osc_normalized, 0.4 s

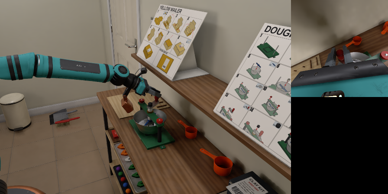R 902 119 198, 84 -14 -52, -17 -99 0, 23. Base. Camera 557 -900 722, 23 86 -45, 96 -27 -2

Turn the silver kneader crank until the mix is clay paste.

[-0.240, -0.433, 0.003, 0.000, 0.000, 0.000, 0.69, 0.000, 0.001, 0.001]
